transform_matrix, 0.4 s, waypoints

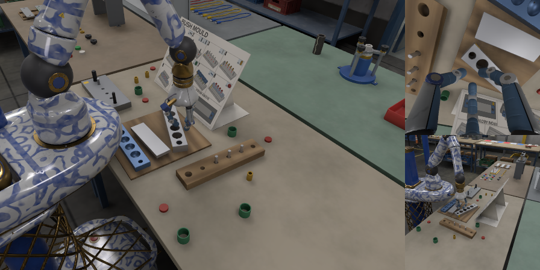R 369 -145 102, 1 1 -100, 32 95 1, 27, tips 0 -21 147, 19 10 147, -18 11 147. Base. Camera -172 -701 707, 58 50 -64, 68 -73 3
matrix: -0.947 0.321 0.009 0.369 0.321 0.947 0.012 -0.145 -0.005 0.015 -1.000 0.102; gripper: 0.027; thumb: 0.000 -0.021 0.147; index: 0.019 0.010 0.147; middle: -0.018 0.011 0.147
base: 0.000 0.000 0.000

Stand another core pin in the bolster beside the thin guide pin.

matrix: -0.947 0.322 0.010 0.368 0.322 0.947 -0.003 -0.293 -0.011 0.000 -1.000 0.090; thumb: 0.000 -0.022 0.147; index: 0.019 0.011 0.147; middle: -0.019 0.011 0.147
